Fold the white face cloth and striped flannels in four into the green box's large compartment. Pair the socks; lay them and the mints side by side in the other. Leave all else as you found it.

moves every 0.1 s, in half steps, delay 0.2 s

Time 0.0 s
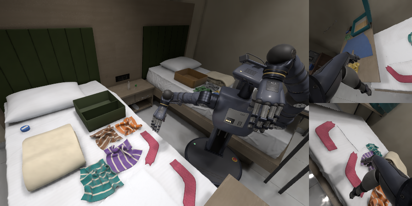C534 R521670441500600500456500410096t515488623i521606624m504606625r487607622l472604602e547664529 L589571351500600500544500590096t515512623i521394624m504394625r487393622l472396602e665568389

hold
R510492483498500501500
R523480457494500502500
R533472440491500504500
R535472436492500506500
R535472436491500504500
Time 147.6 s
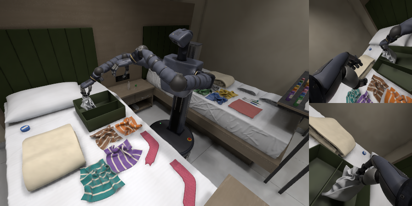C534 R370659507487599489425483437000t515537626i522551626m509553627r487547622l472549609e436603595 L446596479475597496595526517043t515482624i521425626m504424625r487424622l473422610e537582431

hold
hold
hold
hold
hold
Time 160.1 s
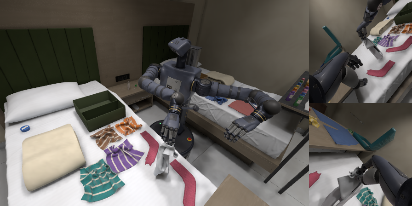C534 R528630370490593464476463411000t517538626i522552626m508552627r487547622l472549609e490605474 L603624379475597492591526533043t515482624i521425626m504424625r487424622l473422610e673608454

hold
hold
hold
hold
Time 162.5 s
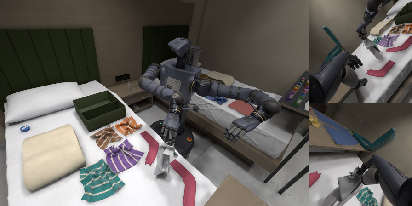C534 R528630370490593464476463410000t517538626i522552626m508552627r487547622l472549609e490605474 L603624379475597492591526533043t515482624i521425626m504424625r487424622l473422610e673608454

hold
hold
hold
hold
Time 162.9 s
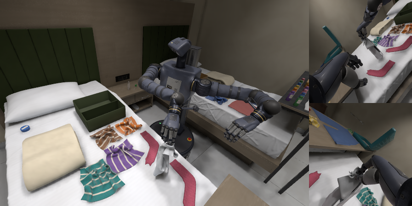C534 R528630370490593464476463410000t517538626i522552626m508552627r487547622l472549609e490605474 L603624379475597492591526533043t515482624i521425626m504424625r487424622l473422610e673608454

hold
hold
hold
hold
hold
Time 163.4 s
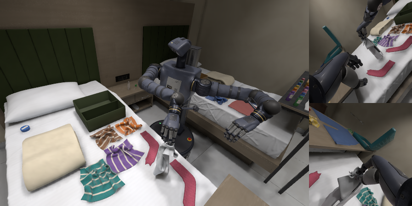C534 R528630370490593464476463410000t517538626i522552626m508552627r487547622l472549609e490605474 L603624379475597492591526533043t515482624i521425626m504424625r487424622l473422610e673608454

hold
hold
hold
hold
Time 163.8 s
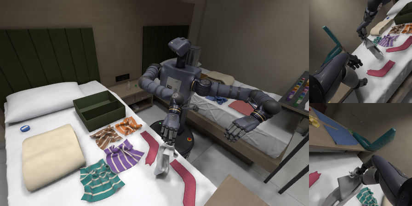C534 R528630370490593464476463410000t517538626i522552626m508552627r487547622l472549609e490605474 L603624379475597492591526533043t515482624i521425626m504424625r487424622l473422610e673608454

hold
hold
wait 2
R497518500e496502501
R494538499500498500500e490500503
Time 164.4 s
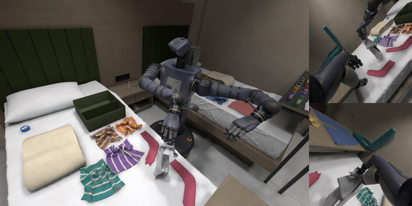C534 R528630370490593464476463410000t517538626i522552626m508552627r487547622l472549609e490605474 L603624379475597492591526533043t515482624i521425626m504424625r487424622l473422610e673608454

R494546499
R493544497
R491540491497500500500
R484536484494500502500
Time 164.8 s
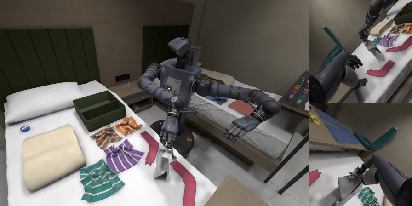C534 R527637369490593464477462410000t517538626i522552626m508552627r487547622l472549609e488606474 L603624379475597492591526533043t515482624i521425626m504424625r487424622l473422610e673607454

R482534481494500502500
R483534480493500500500
R483534480491500501500
R482534481492500503500
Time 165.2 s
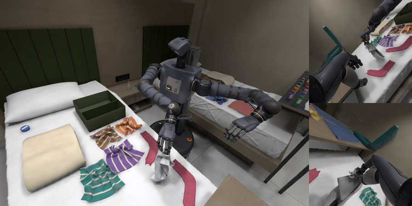C534 R524644367490592461477460411000t517538626i522552626m508552627r487547622l472549609e488612474 L603624379475597492591526533043t515482624i521425626m504424625r487424622l473422610e673607454

R482534481492500503500
R483532483491500501500
R488522486
R494510495
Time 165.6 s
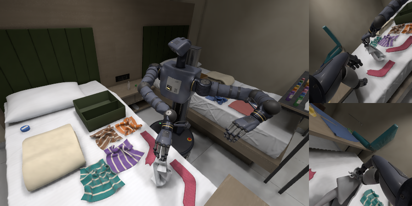C534 R520653362488589456477455414000t517538626i522552626m508552627r487547622l472549609e489617474 L603624379475597492591526533043t515482624i521425626m504424625r487424622l473422610e673607454

hold
hold
hold
hold
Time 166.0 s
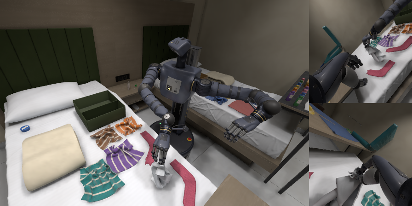C534 R519656360488588454477452415000t517538626i522552626m508552627r487547622l472549609e490620474 L603624379475597492591526533043t515482624i521425626m504424625r487424622l473422610e673607454

hold
hold
hold
hold
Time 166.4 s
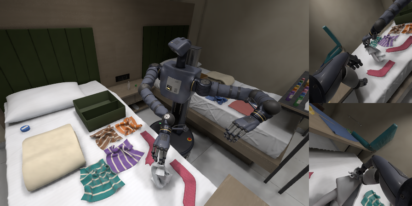C534 R519656360488588454477452415000t517538626i522552626m508552627r487547622l472549609e490620474 L603624379475597492591526533043t515482624i521425626m504424625r487424622l473422610e673607454

hold
R490514503498500501500
R481530504497500502500
R475538506496500501500
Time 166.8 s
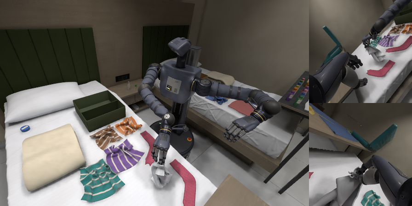C534 R518656360488588454477452415000t517538626i522552626m508552627r487547622l472549609e490620474 L603624379475597492591526533043t515482624i521425626m504424625r487424622l473422610e673607454

R477536506496500501500e481540511
R477536506496500501500
R476536507496500501500
R475536506495500503500
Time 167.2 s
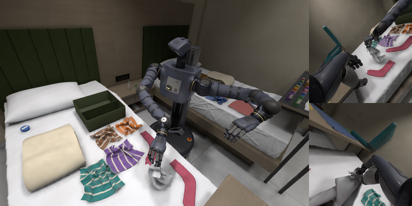C534 R514663361487587452478450416000t517538626i522552626m508552627r487547622l472549609e486626475 L603624379475597492591526533043t515482624i521425626m504424625r487424622l473422610e673607454

R476536505495500503500
R482536505496500501500
R482536505496500501500
R483540507494500502500e495540513
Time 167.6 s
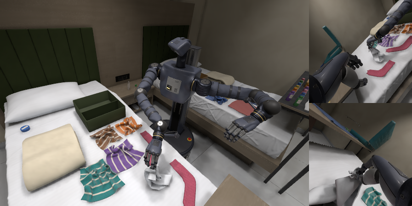C534 R509671362486585449478447418000t517538626i522552626m508552627r487547622l472549609e482632477 L603624379475597492591526533043t515482624i521425626m504424625r487424622l473422610e673607454

R485540506494500502500e499542513
R485540506494500502500
R482538505494500502500
R483538507494500502500
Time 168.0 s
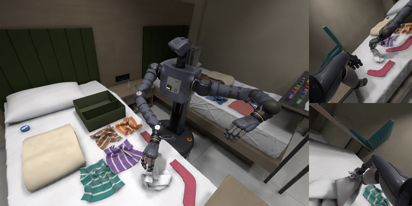C534 R505679363485583446479444420000t517538626i522552626m508552627r487547622l472549609e481639480 L603624379475597492591526533043t515482624i521425626m504424625r487424622l473422610e673607454

R485538506494500502500
R486540505494500502500
R486538505496500501500
R491522504
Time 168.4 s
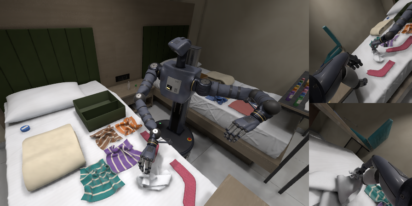C534 R501687364484580442480440423000t517538626i522552626m508552627r487547622l472549609e481645483 L603624379475597492591526533043t515482624i521425626m504424625r487424622l473422610e673607454

hold
hold
hold
hold
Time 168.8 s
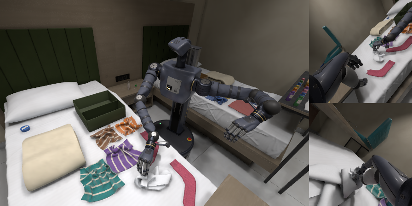C534 R499692365484579441480439424000t517538626i522552626m508552627r487547622l472549609e482648484 L603624379475597492591526533043t515482624i521425626m504424625r487424622l473422610e673607454

hold
hold
R499498498
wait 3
R501498502t503540478i497478489m497487492r500502500l500502501
R501496502t500518491i499497498m496500496r500508500l498510502
R500494503t498491498i499514500m495515498r500519501l499520501
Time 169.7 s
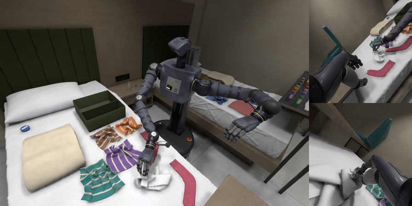C534 R499692364484579441480439424000t517538626i522552626m509552627r487547622l472549609e482648484 L603624379475597492591526533043t515482624i521425626m504424625r487424622l473422610e673607454

Rt498481499i499520499m496520499r499525500l501524499
R500496503t499476500i499520499m497520500r501519500
R500496503t499484501i500513499m499510500r501510499l501509499
R500496503t500495500i500504499
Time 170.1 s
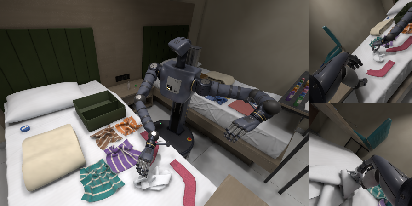C534 R500691365484579441480438424017t515533624i521563626m505565625r487564622l471567610e481648484 L603624379475597492591526533043t515482624i521425626m504424625r487424622l473422610e673607454

R501492502t500501500i500499500r500501500
R502480506503500498500m500499500l500501500e483482500
R501468512506500498500
R500462514509500499500
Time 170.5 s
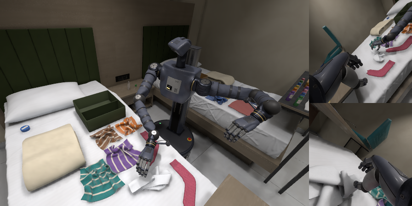C534 R500690365484579441480438424042t515518624i521575625m504575625r488574621l472576609e480648484 L603624379475597492591526533043t515482624i521425626m504424625r487424622l473422610e673607454

R500460514510500497500
R501458512510500497500
R499460513509500499500
R502460513508500497500
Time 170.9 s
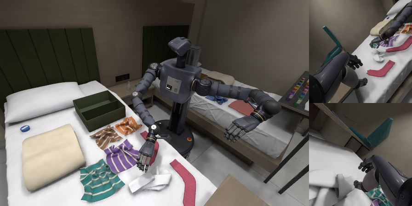C534 R500682369485583446478444420040t515519624i521574625m504574625r488575622l472577609e474642484 L603624379475597492591526533043t515482624i521425626m504424625r487424622l473422610e673607454

R501462512508500497500e482468498
R500476507506500498500
hold
hold
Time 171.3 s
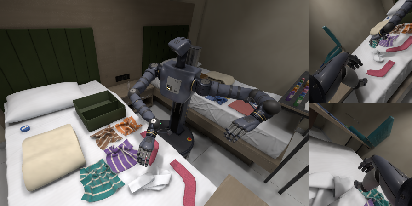C534 R500673371487586451478449417040t515519624i521574625m504574625r488575622l472577609e470636484 L603624379475597492591526533043t515482624i521425626m504424625r487424622l473422610e673607454

hold
R485488530506506498500 L475502510499500498500
R471478560514510495500 L451506517500500497500
R463474573515512494500 L441508520500500497500
R465476571515514494500e449478531 L441508520500500497500
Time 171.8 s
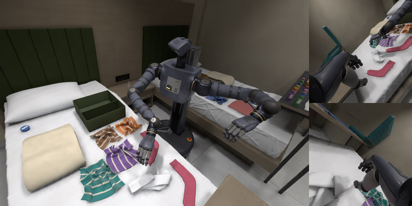C534 R499673374486587453476452416040t515519624i521574625m504574625r488575622l472577609e467635485 L601625379476597492591526533043t515482624i521425626m504424625r487424622l473422610e673607454

R466478570517514493500e452472529 L442508519500500497500
R465476571517514493500 L444508518500500497500
R463476573517514493500 L442508519500500497500
R465476571517514493500 L442508519
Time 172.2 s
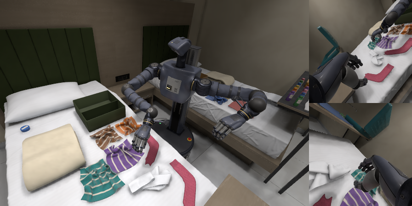C534 R492668390487593465465462414040t515519624i521574625m504574625r488575622l472577609e456630492 L588626384478597492591523533043t515482624i521425626m504424625r487424622l473422610e671607451

R465476571518514495500 L442508519500500497500
R465476569517514496500 L442510519
R465486561511512495500e467484536 L434522517500500497500
R466494556507508495500 L426536516502500496500
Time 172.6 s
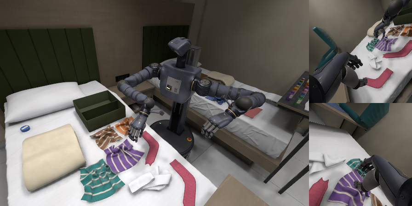C534 R484663406489597477455474415040t515519624i521574625m504574625r488575622l472577609e447627499 L576628388480598493592521533043t515482624i521425626m504424625r487424622l473422610e668607444

R468500552506506498500 L421542517502500496500
R470502551506508498500 L423544515499502496500
R470500551505508497500 L423542515499502496500
R468498552505506497500 L423542515502502496500
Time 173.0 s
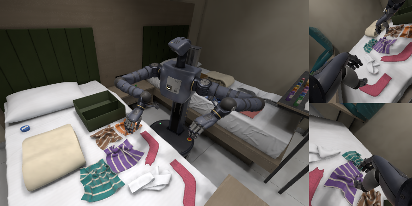C534 R478661417490598483449480416040t515519624i521574625m504574625r488575622l472577609e440625508 L563634391483598494592518534043t515482624i521425626m504424625r487424622l473422610e661611434

R467500550505506497500e473494546 L421542517502502496500
R470500551505506497500e477492543 L423542515500500497500e437524452
R470500551504506499500e480494544 L423542515499500496500e432522452
R470500551504506499500 L423540515499502496500e428526458
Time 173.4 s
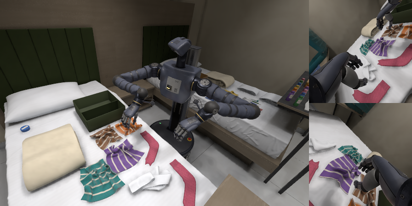C534 R470661430492599487444485419040t515519624i521574625m504574625r488575622l472577609e435625517 L544645395486599495594514532043t515482624i521425626m504424625r487424622l473422610e649617422

R470500551505508497500 L421542517502502496500e426528461
R470500551505508497500 L423544515502500496500
R470500551505506497500 L423542515500500497500
R472498547503506498500 L427538515500502497500
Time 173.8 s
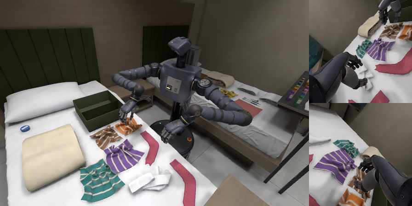C534 R464661440492599490440487421040t515519624i521574625m504574625r488575622l472577609e430624527 L529652398489599496594512532043t515482624i521425626m504424625r487424622l473422610e634623412

R482500530 L455524510
hold
hold
hold
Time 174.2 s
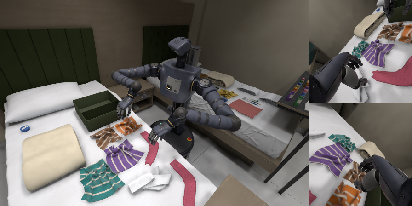C534 R458661450494600493436490424040t515519624i521574625m504574625r488575622l472577609e427624537 L512662401492600498595508531043t515482624i521425626m504424625r487424622l473422610e619628408

hold
L498500501
R500500500
hold
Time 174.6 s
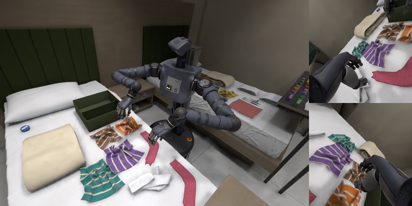C534 R458661450494600493436491424040t515519624i521574625m504574625r488575622l472577609e427624537 L513662401492600497595509531043t515482624i521425626m504424625r487424622l473422610e619628408

hold
R497504500502500499500i500499500r500498500l500498500 L487518502500486497500t500496500i500503500m500503500r500503500l500502500
R494506499t500507499i500496499m500499500 L475538506500474497500t500490499i500505499m500502500l500503500
R492508499502500499500t500502500i500498500m500498500 L467546509502470499500t500497500i500503500m500503500l500501500
R492508499t501509499i500495499m500497500 L467544509502470499500t500490498i500505499m500503499l500502500
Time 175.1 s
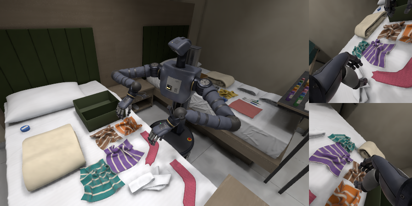C534 R458661450494600493436491424040t515519624i521574625m504574625r488574622l472577609e427624537 L512663401492600497593508535042t515482624i521425626m504425625r487424622l473422610e618629407

R492506499502500499500t500498500i500501500m500501500 L469544508502470496500t500503500i500499500m500501500
R492506499t500498500m500500501 L469546508502470496500
R493508497t499496501 L467546509500470497500e450524501
R494508499502500499500t500498501m500499500 L467544509502470499500
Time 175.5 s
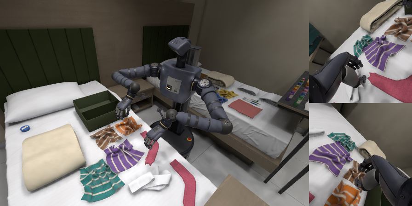C534 R456663450495600495436493424030t516526623i521570625m504572625r488573622l472575609e427625538 L505673403495600497583506555029t515473623i521430625m504428625r487427622l472425610e608635407

R493506500 L469544508502470499500
R492506499 L469546508500470497500
R493506497 L469546508500470497500
R494508499500500497500 L469544508502470496500
